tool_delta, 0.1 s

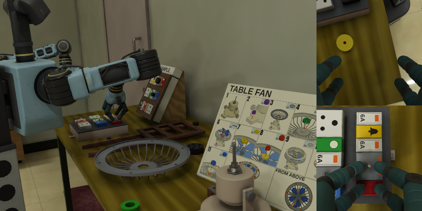R -215 405 1565, -16 91 38, 91 -1 41, 13, tips 19 -14 131, 19 14 131, -19 15 130, -19 -14 130. L -453 329 1754, 4 97 -26, -99 0 -16, 78, tips 19 47 131, 19 -47 131, -19 -47 131, -19 47 131. Base. Camera 481, -1 23 97, 100 6 0

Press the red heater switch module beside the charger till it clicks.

R506493487501500501501t500500500i500501500m500500501r500499502 L499498500500500500501t500500500i500500500m500500500r500499500 B500500500
